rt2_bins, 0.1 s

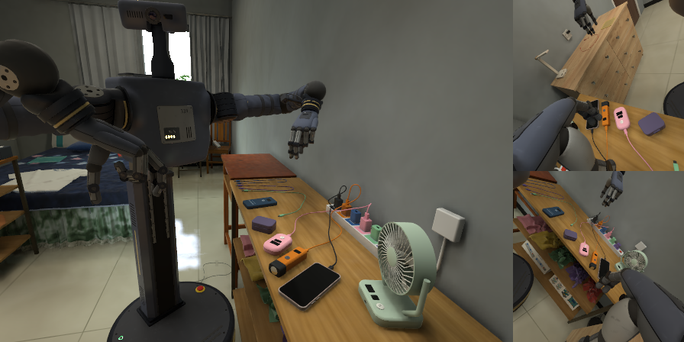R 400 -272 274, 0 0 -100, 29 96 0, 80, tips 15 -1 124, 24 94 125, 6 94 125, -10 40 66, -22 39 59. L 401 267 273, 0 0 -100, -30 95 0, 65, tips 15 -7 124, 23 -87 126, 6 -87 125, -10 -40 66, -21 -39 60. Base. Camera 856 -433 442, -65 71 -28, 73 68 3

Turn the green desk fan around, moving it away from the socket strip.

0 128 128 128 128 128 128 41 128 128 128 128 128 128 128 128 128 128 128 128 128 128 128 128 128 128 128 128 128 82 128 128 128 128 128 128 128 128 128 128 128 128 128 128 128 128 128 120
